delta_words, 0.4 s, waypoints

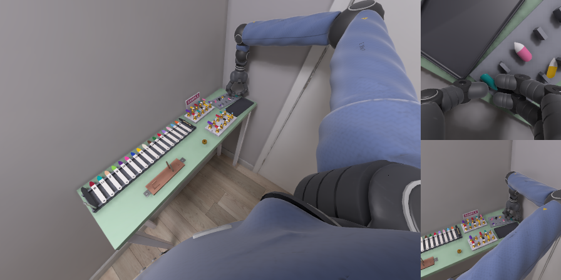R 178 558 873, 0 100 1, -99 0 16, 7, tips 0 -15 159, 15 15 160, -15 14 160. Base. Camera 572, 0 77 64, 100 0 0

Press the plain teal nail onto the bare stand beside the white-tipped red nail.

R left 1 up 1 tipaway 1 ccw 8 tipright 1 close 6t500501500i500497500m500495500 B500500500
